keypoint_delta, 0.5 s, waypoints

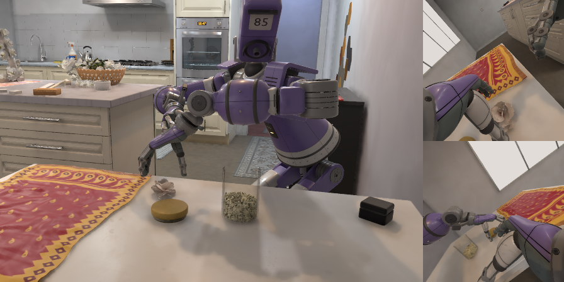R -71 260 1133, 68 36 -64, -69 0 -73, 96, tips 15 -10 124, 21 103 125, 4 104 125, -13 104 121. L -124 339 963, 0 100 0, 100 0 -6, 91, tips 15 6 124, 21 -101 125, 4 -100 125, -13 -100 121. Camera 405, 0 25 97, 100 -2 0

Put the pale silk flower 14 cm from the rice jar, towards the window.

R500500500t500500500i500500500m500500500r500500500 L499544500494500500505500499t500498500i500503500m500503500r500502500
